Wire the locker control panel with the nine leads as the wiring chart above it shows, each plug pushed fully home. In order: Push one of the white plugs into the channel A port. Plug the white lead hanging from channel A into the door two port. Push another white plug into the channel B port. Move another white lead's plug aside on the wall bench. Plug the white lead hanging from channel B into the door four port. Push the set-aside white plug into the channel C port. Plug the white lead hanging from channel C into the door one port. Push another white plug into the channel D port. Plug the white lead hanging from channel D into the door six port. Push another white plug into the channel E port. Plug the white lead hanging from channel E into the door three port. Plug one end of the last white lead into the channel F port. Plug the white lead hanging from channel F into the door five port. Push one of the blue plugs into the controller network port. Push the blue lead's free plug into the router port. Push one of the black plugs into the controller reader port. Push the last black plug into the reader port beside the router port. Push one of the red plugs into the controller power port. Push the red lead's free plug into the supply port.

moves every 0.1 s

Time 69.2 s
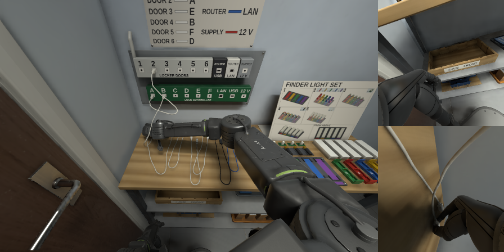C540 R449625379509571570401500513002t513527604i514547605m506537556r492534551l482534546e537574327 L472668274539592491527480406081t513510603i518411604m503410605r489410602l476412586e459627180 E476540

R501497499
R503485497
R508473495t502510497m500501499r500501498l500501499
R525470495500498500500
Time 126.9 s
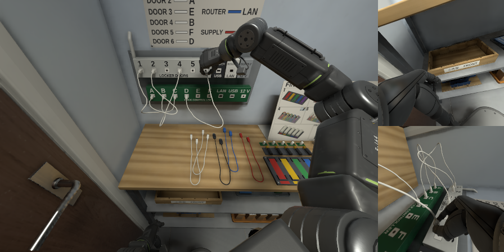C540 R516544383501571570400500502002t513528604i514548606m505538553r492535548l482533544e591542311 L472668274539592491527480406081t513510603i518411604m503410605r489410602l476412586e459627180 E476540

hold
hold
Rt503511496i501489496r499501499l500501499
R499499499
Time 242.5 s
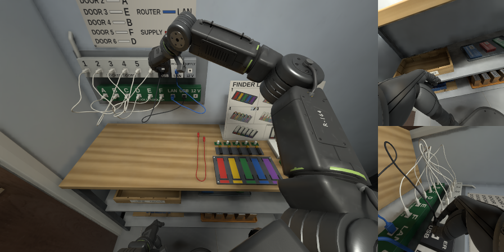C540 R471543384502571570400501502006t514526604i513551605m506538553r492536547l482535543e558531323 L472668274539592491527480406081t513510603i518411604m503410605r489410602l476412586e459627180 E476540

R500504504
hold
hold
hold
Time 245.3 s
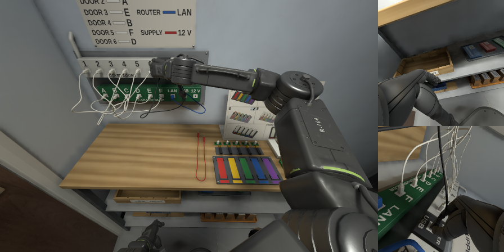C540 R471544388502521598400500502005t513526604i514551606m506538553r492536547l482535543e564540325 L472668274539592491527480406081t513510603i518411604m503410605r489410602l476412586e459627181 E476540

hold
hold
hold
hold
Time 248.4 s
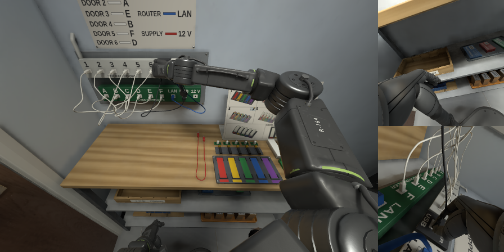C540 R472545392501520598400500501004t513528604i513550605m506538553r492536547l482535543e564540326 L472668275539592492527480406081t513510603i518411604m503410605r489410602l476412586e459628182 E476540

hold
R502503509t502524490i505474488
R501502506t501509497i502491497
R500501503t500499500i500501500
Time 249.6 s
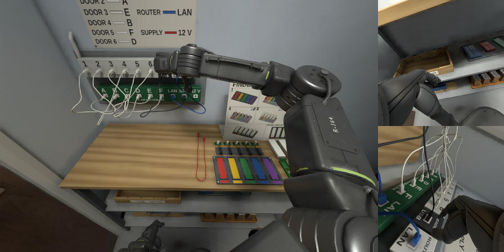C540 R478539383502528596400500502012t513522604i513557606m506537557r492534552l482533546e570536322 L473668274539592491527480406081t513510603i518411604m503410605r489410602l476412586e459627180 E476540

R558491482479500500500m500500502r500499504l501499503
R564493483477500500500r500500502l501499503
R565494483476500500500
R565495483476500500500m500500502l500500501
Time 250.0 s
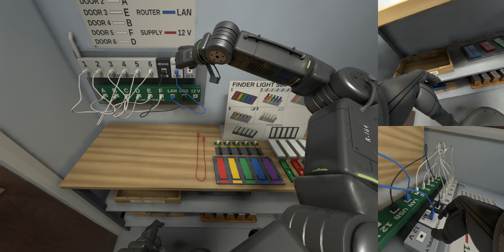C540 R498538378502550586400500502013t513522604i513557606m506537559r492534555l482532549e584536314 L472668274539592491527480406081t513510603i518411604m503410605r489410602l476412586e459627180 E476540

R563498483477500500500
R557510485479500500500
R547525488483501500500m499500502
R531543492488501500500e525519482
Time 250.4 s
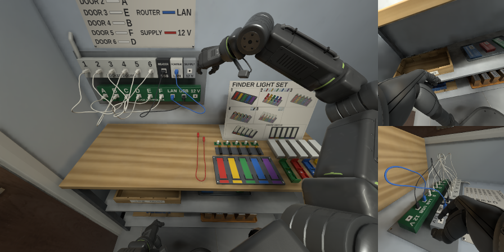C540 R516543373502568574400500502013t513522604i513557606m505536561r492534555l482533550e595540307 L472668274539592491527480406081t513510603i518411604m503410605r489410602l476412586e459627181 E476540

R517556495
R507564497497501500500m500500501
R503566498499502500500
R502567498
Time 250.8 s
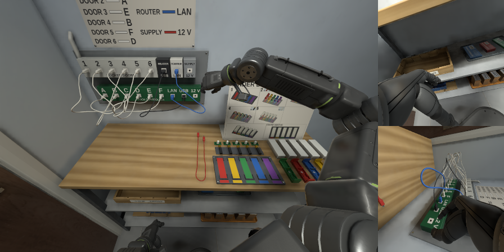C540 R519563372503570571400500504012t513522604i513557606m505536562r492534555l482533550e600546303 L472668274539592491527480406081t513510603i518411604m503410605r489410602l476412586e459627181 E476540

R502567498
R502567498500501500500
R501567498500501500500
R501567498
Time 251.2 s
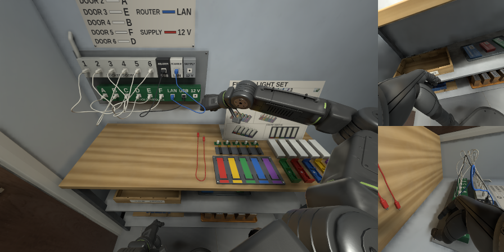C540 R520585373504570571400500506012t513522604i513557606m505536562r492534555l482533550e603553301 L472668274539592491527480406081t513510603i518411604m503410605r489410602l476412586e459627181 E476540

R501567498500501500500e499512501
R501567498500501500500e497510504
R500565498
R491560500500501500500
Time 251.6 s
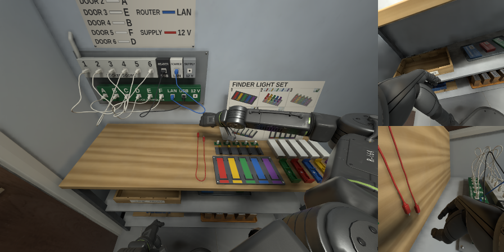C540 R520607373505570571400500507012t513522604i513557606m505536562r492534555l482533550e602557302 L472668274539592491527480406081t513510603i518411604m503410605r489410602l476412586e459627181 E476540

R482552502
R475536503
R474520503
R480508502
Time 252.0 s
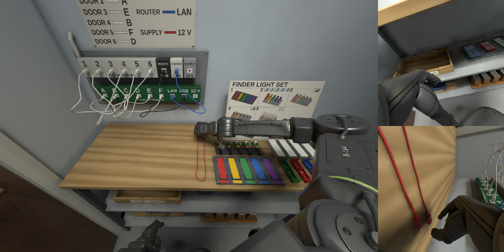C540 R513619374505571571400500507012t513522604i513557606m505536562r492534555l482533550e596561309 L472668274539592491527480406081t513510603i518411604m503410605r489410602l476412586e459627180 E476540

R488502501
R494500500
hold
hold
hold
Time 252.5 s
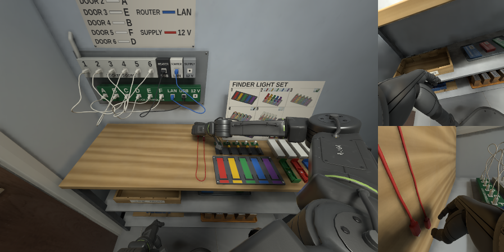C540 R511619374505571571400500507012t513522604i513557606m505536562r492534555l482533550e594562311 L472668274539592491527480406081t513510603i518411604m503410605r489410602l476412586e459627180 E476540

hold
R499506500
R499513501
R499517501
R499515501
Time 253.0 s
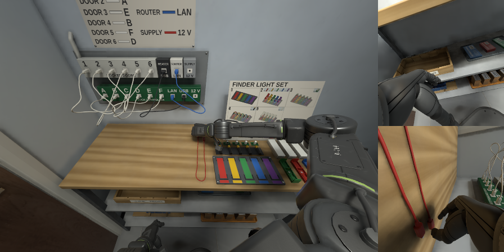C540 R511623375505571571400500508012t513522604i513557606m505536562r492534555l482533550e593563311 L472668274539592491527480406081t513510603i518411604m503410605r489410602l476412586e459627180 E476540

R499510499
hold
R500501499
hold
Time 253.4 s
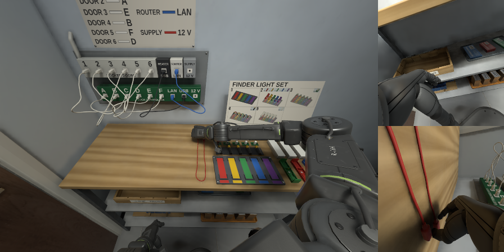C540 R511625375505570571400500507012t513522604i513557606m505536562r492534555l482533550e592565312 L472668274539592491527480406081t513510603i518411604m503410605r489410602l476412586e459627180 E476540

hold
Rt500504501i500494500
hold
Rt499504500i500493499
Rt499506500i500493500
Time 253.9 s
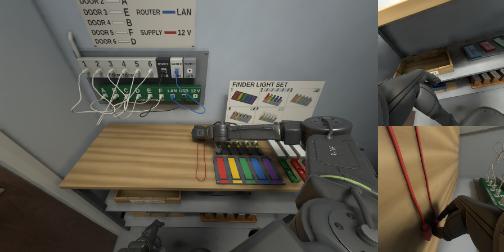C540 R511625375505571571400500507006t513525605i513551606m505536563r492534555l482533550e592565312 L472668274539592491527480406081t513510603i518411604m503410605r489410602l476412586e459627180 E476540

Rt500506500i501494500
Rt500505500i501494500
Rt501504498i501495498
Rt501508497i501491496m500500498r500500498l500501498
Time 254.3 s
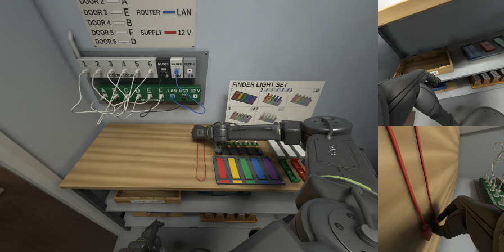C540 R511625375505570571400500507003t512527605i513548607m505536563r492534555l482533550e592565312 L472668274539592491527480406081t513510603i518411604m503410605r489410602l476412586e459627181 E476540

Rt501511496i502489495m500500497l501500498
Rr500500497
Rt501512496i502489496m500500497l501500498
Rm500500497r500500498
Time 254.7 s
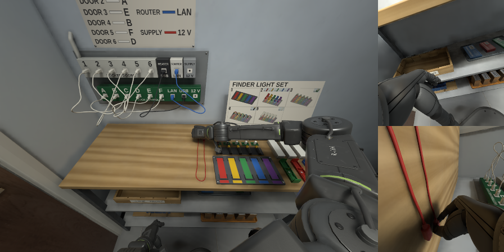C540 R511625375505570571400500507002t512528604i514547605m505536560r492534553l483533548e592565312 L472668274539592491527480406081t513510603i518411604m503410605r489410602l476412586e459627180 E476540

Rr500500498l500500498
hold
Rm500500497r500500498l500500498
hold
R499497498t502511497r500500498l500501498
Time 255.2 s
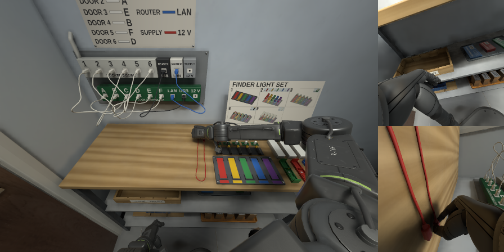C540 R511625375505570571400500507002t512528604i514548606m505537555r492534550l483533545e592565312 L472668274539592491527480406081t513510603i518411604m503410605r489410602l476412586e459627180 E476540

R499485497m500500498r500500498
R498471496500499500500
R494455500500498500500
R489445504500496500500m500501499r499501499l500501499
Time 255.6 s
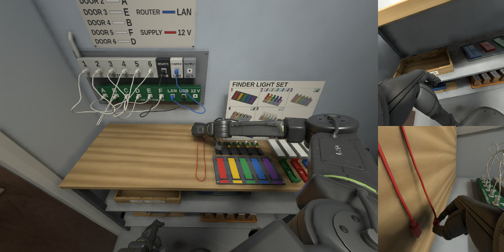C540 R510618375505571571400500507002t513528605i514548605m505537554r492534548l482534544e593562311 L472668274539592491527480406081t513510603i518411604m503410605r489410602l476412586e459627180 E476540

R487438507500496500500
R487435508500496500500e495469503
R491433505
R495432503r500501499
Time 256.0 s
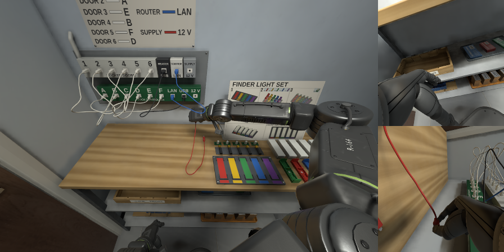C540 R506598377502571571400500503002t513528605i514548605m505538553r491535548l482535543e592552312 L472668274539592491527480406081t513510603i518411604m503410605r489410602l476412586e459627180 E476540

R497433503
R499438506
R499453511
R499469515
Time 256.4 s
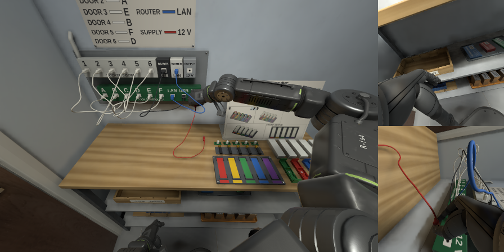C540 R506578380502571571400500502002t513528605i514548605m505538553r491535547l482535543e592546312 L472668274539592491527480406081t513510603i518411604m503410605r489410602l476412586e459627181 E476540

R499483513
R500492509
R500496504
hold
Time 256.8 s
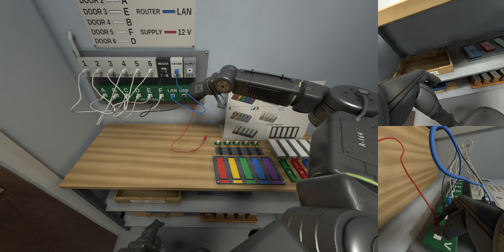C540 R506574383502571571400500502002t513528605i514548605m505538553r491535547l482535543e590544312 L472668274539592491527480406081t513510603i518411604m503410605r489410602l476412586e459627180 E476540

hold
hold
hold
hold
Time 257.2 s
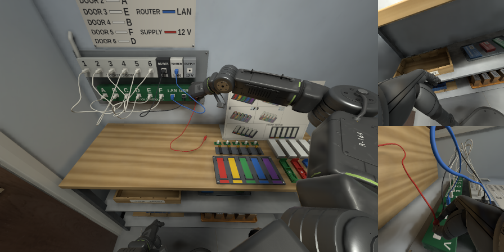C540 R506574384502571571400500502002t513528605i514548605m505538553r491535547l482535543e590544313 L472668274539592491527480406081t513510603i518411604m503410605r489410602l476412586e459627180 E476540

R499499501
R499498504
R499498506
R500499506501500500500
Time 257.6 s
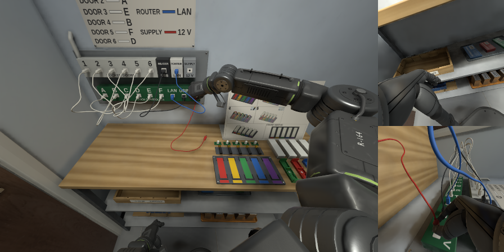C540 R506574385502571571400500502002t513528605i514548605m505538553r491535547l482535543e589544313 L472668274539592491527480406081t513510603i518411604m503410605r489410602l476412586e459627180 E476540

R500500505508500499500
R500501503516500499500
R500501500522500499500
R500502499525500500500
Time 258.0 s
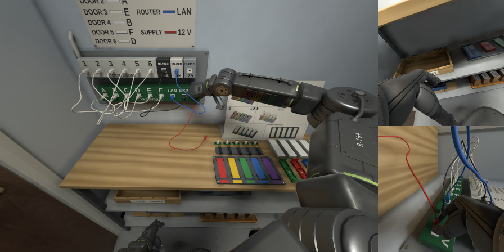C540 R506574387502561579400501502002t514528605i514548605m505538553r491535547l482535543e590546313 L472668274539592491527480406081t513510603i518411604m503410605r489410602l476412586e459627181 E476540

R500502499526500500500
R499502499526499500500
R499503499526499500500
R499503499525499500500
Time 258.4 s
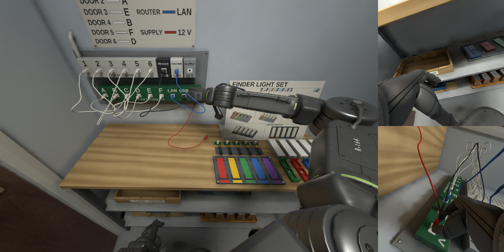C540 R506574387502536593400501502002t514528605i514548605m505538553r491535547l482535543e593552311 L472668274539592491527480406081t513510603i518411604m503410605r489410602l476412586e459627181 E476540

R500501499519500500500
hold
R500499500
hold
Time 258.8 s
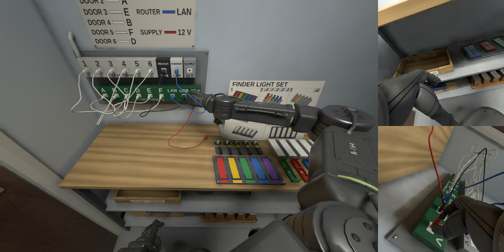C540 R506574387502521598400500502002t514528605i514548605m505538553r491535547l482535543e594556311 L472668274539592491527480406081t513510603i518411604m503410605r489410602l476412586e459627181 E476540

hold
hold
Rt499511496r500501500
Rt500519493i503481492m500500501r500501501l500500501
R500499501t501529486i505472484
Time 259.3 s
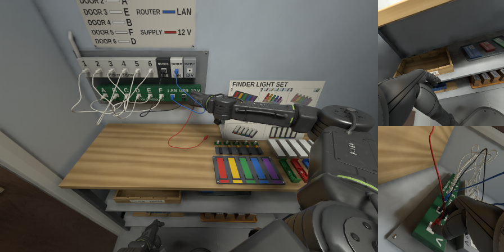C540 R506574387502521598400500502002t514528604i514547605m505538553r492536547l482535543e594556311 L472668274539592491527480406081t513510603i518411604m503410605r489410602l476412586e459627181 E476540

R501500502t502531484i506469482
R501500504t502531484m500500499r500500499
R501500506l500500499
R502501508
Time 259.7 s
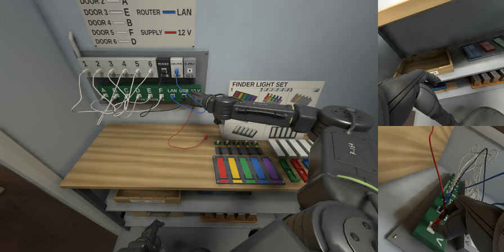C540 R506574388502521598400500502000t514530604i514548606m505538553r492536547l482535543e594557311 L472668274539592492527480406081t513510603i518411604m503410605r489410602l476412586e459627181 E476540

R502502511
R503502512
R503503513
R503503514
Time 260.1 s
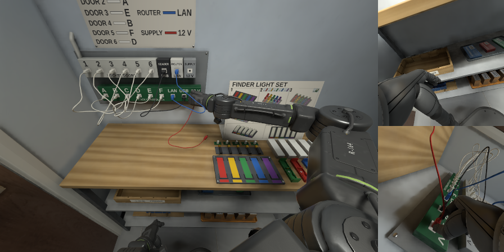C540 R506575390502521598400500502000t513530604i514548606m505538553r492536547l481535542e594557312 L472668275539592492527480406081t513510603i518411604m503410605r489410602l476412586e459627182 E476540

R502502512
R501502512
R501502512
hold
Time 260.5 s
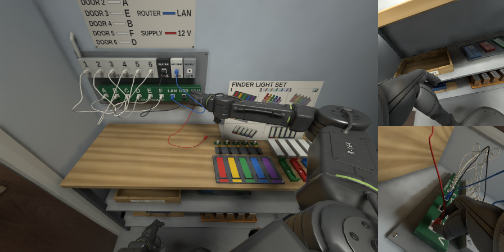C540 R506575391501521598400500502000t513530604i514548606m505538553r492536547l481535542e593557313 L472668275539592492527480406081t513510603i518411604m503410605r489410602l476412586e459627182 E476540

hold
hold
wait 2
R501501509t502523490i504475488
R500501506t500508497i501491497
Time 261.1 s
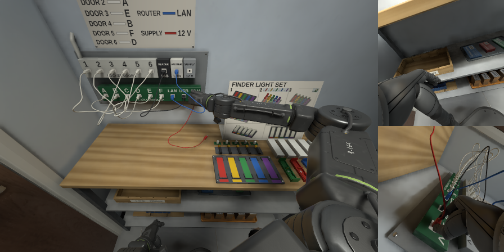C540 R506575391502521598400500502000t514530604i514548606m505538553r492536547l481535542e593557313 L472668275539592492527480406081t513510603i518411604m503410605r489410602l476412586e459628182 E476540

R499500503t500499500i500501500
R499500500t500499500
R499500498t500499500i500502500
R499497494t500499500i500502500e501496498
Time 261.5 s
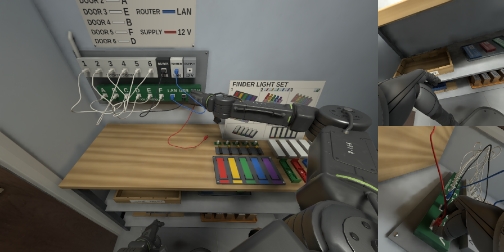C540 R506575389502521598400500502004t513527604i514550606m505538553r492536547l481535542e593557311 L472668274539592491527480406081t513510603i518411604m503410605r489410602l476412586e459627180 E476540

R500489486t500495500i499506500m500500501r500499501l500500501e506493495
R504480477t500493500i499507499m500500502
R519480470t499495500m500499506r500498505l500499503
R535485467t500498500m500499504r500499504l501498505
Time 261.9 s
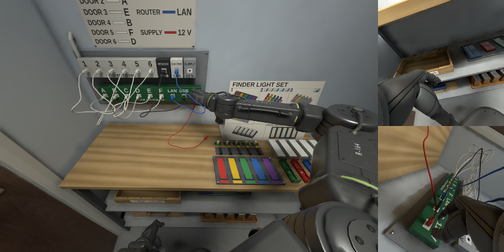C540 R508571384502521598400500502013t513521604i513556605m505537555r492535548l481535544e597555308 L472668274539592491527480406081t513510603i518411604m503410605r489410602l476412586e459627180 E476540

R548495467t500501500i500501500m500499506
R552503468m500500504r500501503l500500503
R543513473496504501500i500499500m500500504r500501503l500500501
R530521480492508502500l500500501
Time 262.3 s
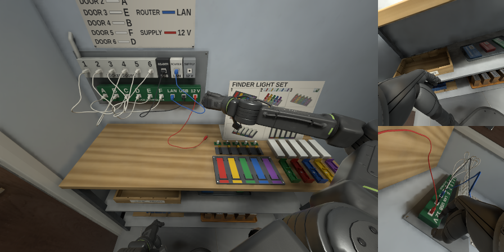C540 R523571374503521598400500503012t513522604i513557605m505536561r492535553l482533548e608557294 L472668274539592491527480406081t513510603i518411604m503410605r489410602l476412586e459627181 E476540

R515530487488513504500r500500502l501500501
R506536492486515505500
R501541494485517505500r500499501l500500501
R499543494484517505500
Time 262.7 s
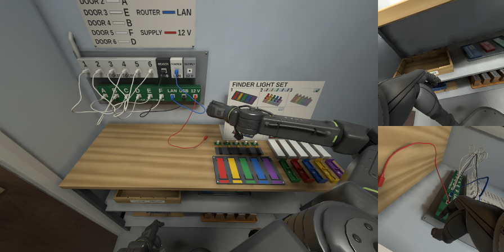C540 R527582371516535592402496518012t513522604i513557605m505536562r492535555l482533549e609558293 L472668274539592491527480406081t513510603i518411604m503410605r489410602l476412586e459627181 E476540

R498544494484517505500
R498544494484517505500
R498544495485517505500e483503523
R498545495485517505500
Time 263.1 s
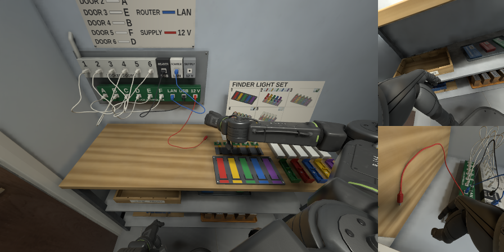C540 R527597369530552580407496537012t513522604i513557605m505536562r492534555l482533550e604559300 L472668274539592491527480406081t513510603i518411604m503410605r489410602l476412586e459627181 E476540

R498545496484517505500
R497544496485516505500
R491539498487514504500
R484533500490511503500
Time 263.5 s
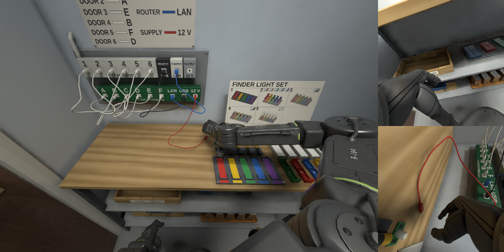C540 R527612368539566564416498554012t513522604i513557605m505536562r492534555l482533550e598561307 L472668274539592491527480406081t513510603i518411604m503410605r489410602l476412586e459627181 E476540

R479523502493507502500
R478514503
R482506502
R488502501
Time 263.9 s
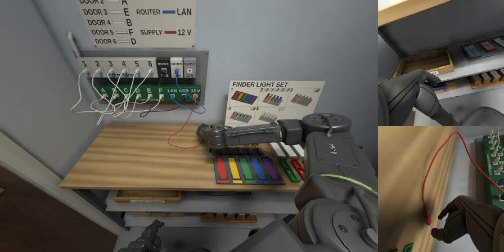C540 R521619368542571557419500559012t513522604i513557605m505536562r492534555l482533550e591563313 L472668274539592491527480406081t513510603i518411604m503410605r489410602l476412586e459627180 E476540

hold
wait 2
R499499499
hold
hold
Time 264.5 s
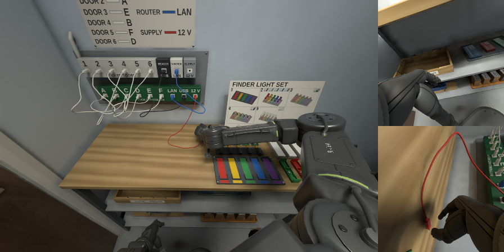C540 R519619369542571557419500559012t513522604i513557605m505536562r492534555l482533550e589564314 L472668274539592491527480406081t513510603i518411604m503410605r489410602l476412586e459627180 E476540

R500506500
R501513501e497502502
R501517501
R501515501
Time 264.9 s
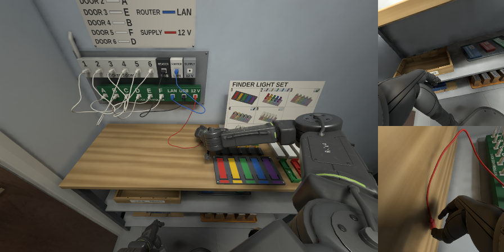C540 R520623370542571557419500559012t513522604i513557605m505536562r492534555l482533550e588564314 L472668274539592491527480406081t513510603i518411604m503410605r489410602l476412586e459627180 E476540

R501510500
hold
R500501499
hold
Rt500502500i500498500
